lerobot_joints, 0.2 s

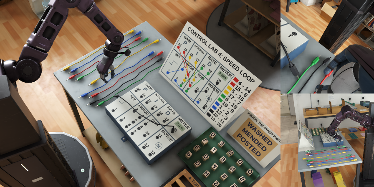R joints -43 139 -72 109 14 58 -24, 62 -463 91, -18 -8 -98, -38 92 0, 13, tips 12 22 104, 13 58 105, 5 37 63, -8 34 55, -18 32 50. Torso joints 582. Base. Camera -690 -292 1170, 49 -21 -85, -39 -92 1
{"j1.pos": -43.3, "j2.pos": 139.4, "j3.pos": -72.4, "j4.pos": 108.6, "j5.pos": 13.6, "j6.pos": 58.1, "j7.pos": -24.0, "grip.pos": 16, "thumb_x.pos": 12.4, "thumb_y.pos": 21.6, "thumb_z.pos": 104.5, "index_x.pos": 12.8, "index_y.pos": 57.6, "index_z.pos": 105.3, "middle_x.pos": 5.2, "middle_y.pos": 37.0, "middle_z.pos": 62.7, "ring_x.pos": -8.2, "ring_y.pos": 34.2, "ring_z.pos": 55.1, "little_x.pos": -18.0, "little_y.pos": 32.4, "little_z.pos": 50.1, "t1.pos": 582.0, "forward.pos": 0.0, "left.pos": 0.0, "turn_left.pos": 0.0}

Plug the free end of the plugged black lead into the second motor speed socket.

{"j1.pos": -40.0, "j2.pos": 136.6, "j3.pos": -75.8, "j4.pos": 108.7, "j5.pos": 14.2, "j6.pos": 56.3, "j7.pos": -26.6, "grip.pos": 16, "thumb_x.pos": 12.3, "thumb_y.pos": 21.0, "thumb_z.pos": 104.3, "index_x.pos": 12.7, "index_y.pos": 57.3, "index_z.pos": 105.3, "middle_x.pos": 5.1, "middle_y.pos": 37.0, "middle_z.pos": 62.8, "ring_x.pos": -8.2, "ring_y.pos": 34.2, "ring_z.pos": 55.3, "little_x.pos": -17.5, "little_y.pos": 32.5, "little_z.pos": 49.5, "t1.pos": 582.0, "forward.pos": 0.0, "left.pos": 0.0, "turn_left.pos": 0.0}
